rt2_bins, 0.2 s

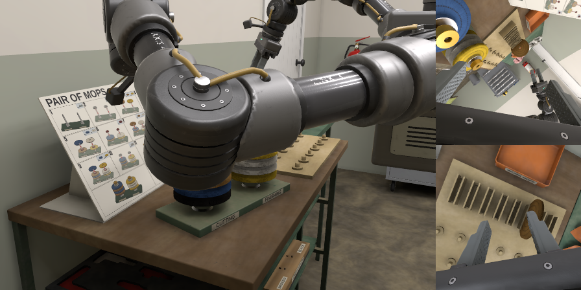R 553 -334 272, 41 0 -91, 53 -81 24, 50. L 515 221 277, 14 -86 -49, 57 -34 75, 110. Camera 93 914 405, 41 -87 -28, -90 -43 0

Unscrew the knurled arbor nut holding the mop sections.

0 128 128 128 128 128 128 138 120 92 131 149 105 89 0
